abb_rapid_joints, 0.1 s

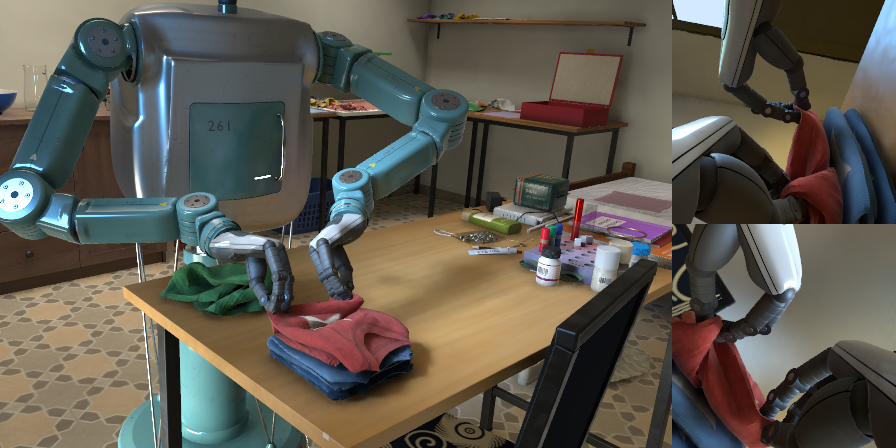R joints 31 34 -57 111 -37 -53 64, 560 -131 77, 69 -6 -72, 71 28 65, 0, tips 16 41 124, 27 52 125, 4 55 125. L joints 81 24 -107 98 -15 -39 59, 571 -22 76, 69 -7 -72, -29 88 -36, 0, tips 16 -42 123, 17 -58 125, 4 -57 124. Torso joints 252. Base. Camera 1288 -515 440, -80 53 -28, 54 84 4
T_ROB_R: MoveAbsJ [31.5,34.4,-56.9,111.4,-37.3,-53.1,63.6], vmax, fine, tool0;
T_ROB_R: g_MoveTo 0.0;
T_ROB_R: Set_thumb [16.3,40.6,123.5];
T_ROB_R: Set_index [27.1,52.3,124.7];
T_ROB_R: Set_middle [3.7,55.3,125.0];
T_ROB_L: MoveAbsJ [81.0,24.2,-107.3,98.4,-14.8,-39.2,59.3], vmax, fine, tool0;
T_ROB_L: g_MoveTo 0.1;
T_ROB_L: Set_thumb [16.0,-42.0,122.6];
T_ROB_L: Set_index [16.8,-57.6,124.9];
T_ROB_L: Set_middle [3.9,-56.6,124.4];
Set_torso [252.4];
Set_base [0.0,0.0,0.0];

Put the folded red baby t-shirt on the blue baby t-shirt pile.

T_ROB_R: MoveAbsJ [31.6,32.4,-57.5,111.8,-36.3,-58.1,60.4], vmax, fine, tool0;
T_ROB_R: Set_thumb [18.9,68.8,109.6];
T_ROB_R: Set_index [19.2,35.8,116.4];
T_ROB_R: Set_middle [4.6,44.8,119.6];
T_ROB_L: MoveAbsJ [82.1,25.3,-107.8,95.9,-15.1,-31.3,60.4], vmax, fine, tool0;
T_ROB_L: g_MoveTo 0.0;
T_ROB_L: Set_thumb [19.1,-66.5,110.3];
T_ROB_L: Set_index [19.7,-38.0,116.7];
T_ROB_L: Set_middle [4.5,-48.8,120.3];
Set_base [0.0,0.1,0.0];
